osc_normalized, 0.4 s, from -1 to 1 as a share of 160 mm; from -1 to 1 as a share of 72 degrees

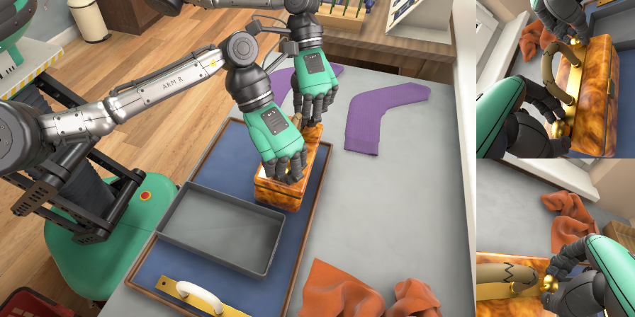R 636 -15 848, 1 1 -100, 82 -57 0, 21, tips 15 29 124, 24 65 125, 6 65 125, -10 40 66, -22 39 60. L 652 137 846, 1 0 -100, -51 86 0, 23, tips 15 -26 125, 23 -64 125, 6 -64 125, -9 -40 66, -21 -39 59. Camera 662 -340 1270, -20 60 -78, 96 29 -3

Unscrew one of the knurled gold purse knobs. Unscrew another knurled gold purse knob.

[0.001, 0.003, -0.002, 0.001, 0.007, 0.305, 0.95, 0.014, 0.121, -0.044, -0.006, -0.059, -0.018, 0.000, -0.048, -0.025, 0.000, 0.000, -0.027, 0.009, 0.000, -0.027, -0.004, -0.003, -0.002, 0.001, 0.000, 0.188, 0.94, 0.013, -0.132, -0.038, -0.007, 0.069, -0.014, 0.003, 0.058, -0.020, 0.000, 0.000, -0.027, 0.004, 0.001, -0.019]
